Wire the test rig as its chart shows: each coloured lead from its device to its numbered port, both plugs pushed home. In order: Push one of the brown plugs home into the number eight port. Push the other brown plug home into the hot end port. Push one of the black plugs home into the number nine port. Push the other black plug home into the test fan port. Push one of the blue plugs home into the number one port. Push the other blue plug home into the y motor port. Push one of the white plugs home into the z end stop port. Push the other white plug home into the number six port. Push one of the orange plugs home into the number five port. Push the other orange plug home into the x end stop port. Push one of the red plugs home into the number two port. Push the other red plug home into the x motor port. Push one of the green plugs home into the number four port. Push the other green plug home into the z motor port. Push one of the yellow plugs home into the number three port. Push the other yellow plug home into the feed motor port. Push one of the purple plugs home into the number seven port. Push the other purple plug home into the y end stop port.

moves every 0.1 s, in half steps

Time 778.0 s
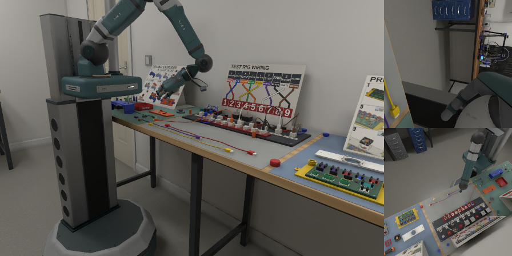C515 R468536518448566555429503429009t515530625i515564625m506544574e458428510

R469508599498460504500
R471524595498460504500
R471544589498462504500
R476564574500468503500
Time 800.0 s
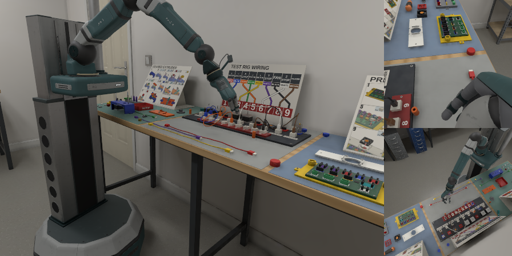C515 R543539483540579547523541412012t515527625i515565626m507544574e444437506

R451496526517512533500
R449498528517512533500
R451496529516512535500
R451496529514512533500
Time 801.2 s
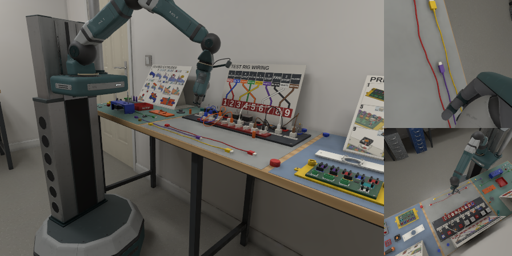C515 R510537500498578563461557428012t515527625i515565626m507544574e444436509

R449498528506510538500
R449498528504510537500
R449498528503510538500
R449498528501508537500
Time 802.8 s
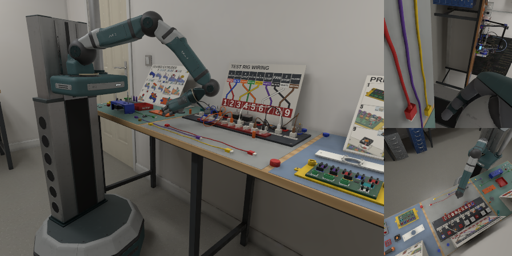C515 R475555518450558564421500438012t515527625i515566626m507544574e459460514

R500500500
R501504499t500499500i500502500
R502528496
R503552492500502500500
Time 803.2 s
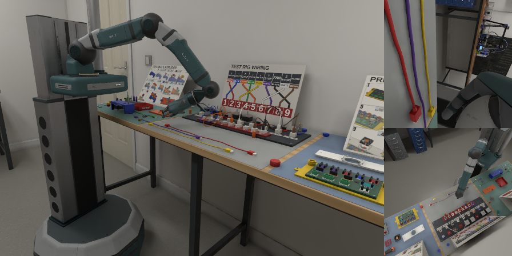C515 R475559518450557565421500438014t515527624i515567626m507544574e459462514

R503560492
R502554496
R500532500
R500512500
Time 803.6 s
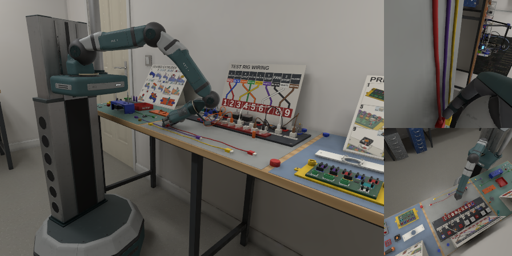C515 R476567517450557565421500439014t515527624i515568626m507544574e462471513

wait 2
Rt501506500i501494500
hold
Ri501493500
Rt501505500i501497499
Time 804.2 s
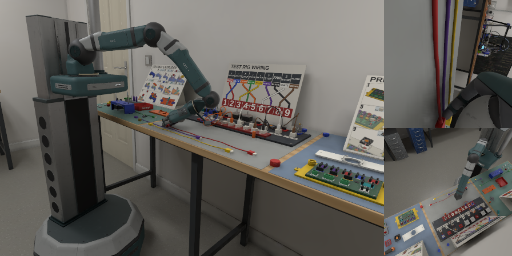C515 R476567517450557565421500439009t515531625i515567626m507544574e462471513

Rt501505500
Rt500505500
Rt501505500
Rt501506500i501498500
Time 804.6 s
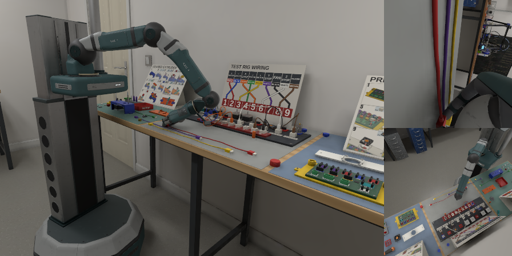C515 R475567517450557565421500439004t514536625i515567626m507544574e462471513

Rt501506500
Rt501504499i501496499
Rt502511496i502488497m500500498
Rt502517494i503481495m500500497
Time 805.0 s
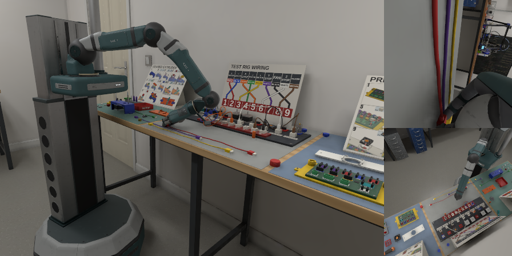C515 R475567517450557565421500439001t515539625i515567626m507544574e462471513

R501488499t502518493i503479494m500500497
R501462499m500500497
R500442500t502515494i503483495m500500497
R499438499t501510497i502488497m500500497
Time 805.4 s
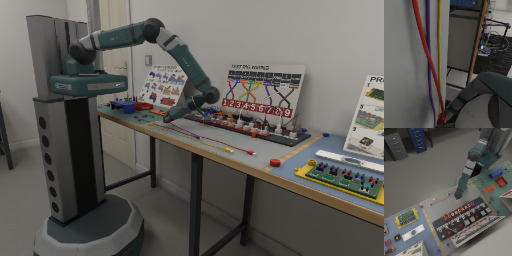C515 R476561517450557565421500439000t515540624i515565626m507544570e460465513

R500454500t501508497i502490497m500500497
R500478500m500500497
R500494500m500500497
Ri501491498m500500497
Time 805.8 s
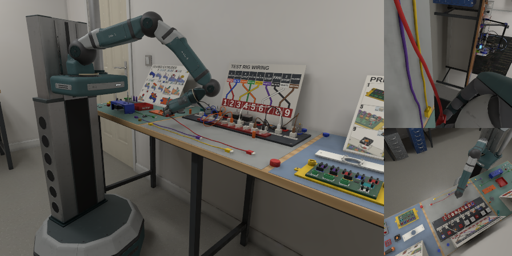C515 R475555517450557565421500439001t515539625i516565626m507544566e459461513

hold
Rm500501498
hold
R500496500
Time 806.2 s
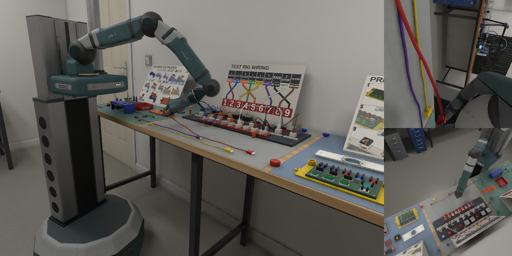C515 R475555517450557565421500439001t515539624i515566626m507545564e459461513

R504474499502500496500
R510446496502498490500
R520424492502498482500
R527420488504496475500
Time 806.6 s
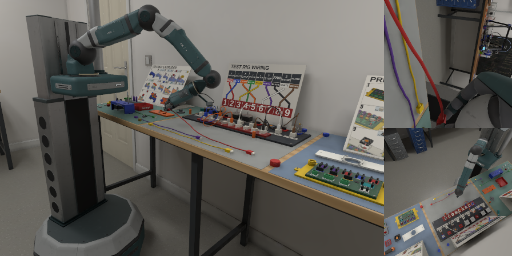C515 R478546516454560565421506439001t515539624i515566626m507545564e455453513

R536434486507494469500
R539454486507492466500
R542474486504492463500
R540488485504490463500
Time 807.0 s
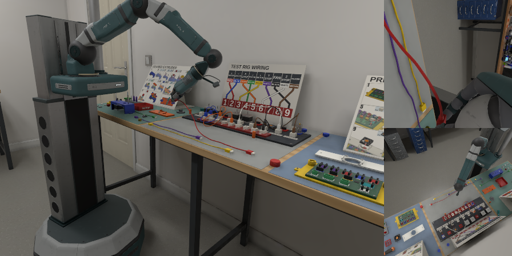C515 R486536513465567566428527435001t515539624i515566626m507545564e449442513

R540496485504490463500
R542498483501490463500
R542498486501490463500
R540498485500488465500t501510497i501489497
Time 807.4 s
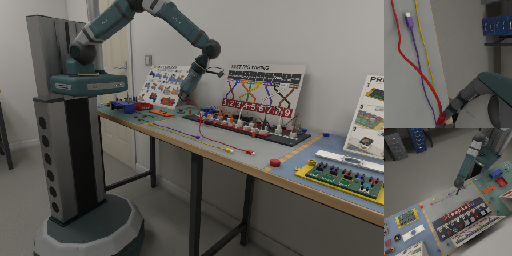C515 R494535511477572566441543432001t515539624i515566626m507545564e445437513

R537500487499488466500t502512496i502487496m500500499
R534498487498490469500t502513496i502486496
R527498491498492474500t501509498i501490498
R521498494499494482500t501509497
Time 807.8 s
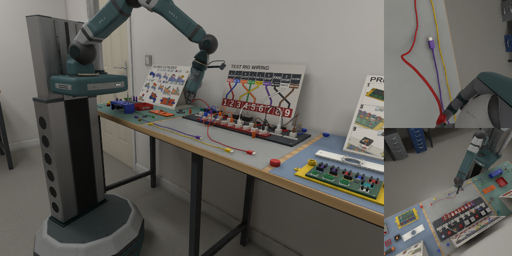C515 R503535508489576564459555427001t515539625i515565626m507545563e442433513

R511500498499496490500
hold
R500500500
hold
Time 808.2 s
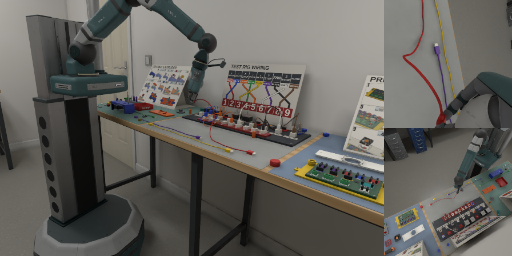C515 R504535507491577564463557426001t515539624i515566626m507545563e441432513

hold
hold
B496500500
B484500499
B467500499
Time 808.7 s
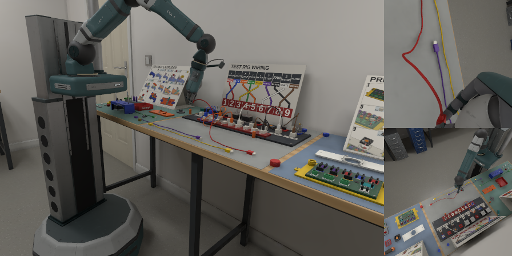C515 R501536509491576564463557427001t515539624i515566626m507545563e440432514

B453500498
B448500498
B451500498
B462500498
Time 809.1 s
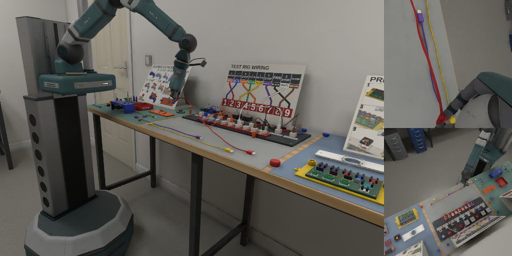C515 R483535519492577564462557427001t515539624i515566626m507545563e422432524

Rt500509497 B478500499
R503502497
hold
hold
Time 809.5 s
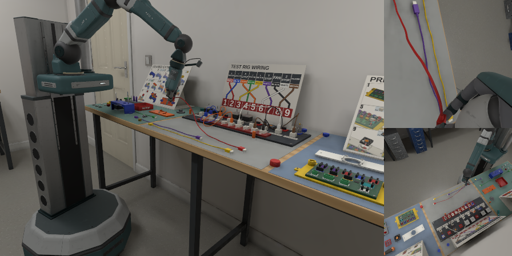C515 R481536520492577564462557427001t515539624i515566626m507545563e418432526

hold
hold
hold
hold
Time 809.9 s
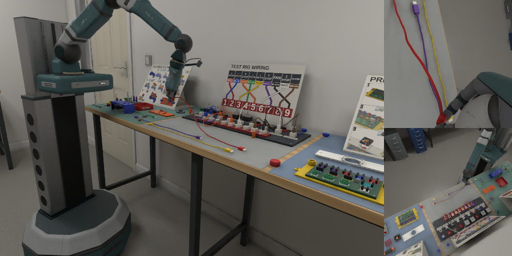C515 R481536520492577564462557427001t515539624i515566626m507545563e418432526

R510500502499496493500
R521498505498490483500
R531498507497486476500
R535498508495484472500
